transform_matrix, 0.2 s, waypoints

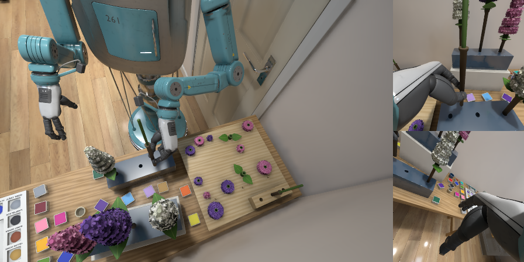R 416 -162 172, 0 0 -100, 100 0 0, 96, tips 15 -12 123, 21 106 124, 4 106 125. L 510 136 169, 43 -47 -77, -74 -67 -1, 0, tips 15 -35 124, 16 -56 125, 6 -44 63. Base. Camera 696 230 761, -45 5 -89, -8 99 10
right matrix: 0.000 1.000 0.000 0.416 1.000 0.000 0.000 -0.162 0.000 0.000 -1.000 0.172; gripper: 0.096; thumb: 0.015 -0.012 0.123; index: 0.021 0.106 0.124; middle: 0.004 0.106 0.125
left matrix: 0.516 -0.738 0.435 0.510 -0.570 -0.675 -0.469 0.136 0.640 -0.005 -0.769 0.169; gripper: 0.000; thumb: 0.015 -0.035 0.124; index: 0.016 -0.056 0.125; middle: 0.006 -0.044 0.063
base: 0.000 0.000 0.000

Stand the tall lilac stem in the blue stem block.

left matrix: 0.458 -0.800 0.387 0.507 -0.611 -0.600 -0.517 0.107 0.646 0.001 -0.764 0.169; thumb: 0.016 -0.050 0.119; index: 0.018 -0.042 0.120
